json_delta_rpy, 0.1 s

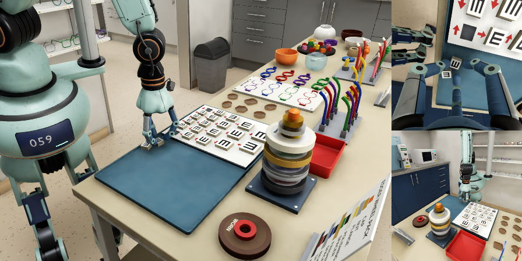R 263 252 34, 0 -1 -100, 100 4 0, 28, tips 0 -23 145, 18 11 145, -19 11 145. Base. Camera 905 -59 485, -70 48 -52, 57 82 -2

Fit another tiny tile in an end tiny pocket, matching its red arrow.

{"arm": {"rotation": {"roll": 0.0, "pitch": 0.1, "yaw": -0.5}, "grip": 0.23}}
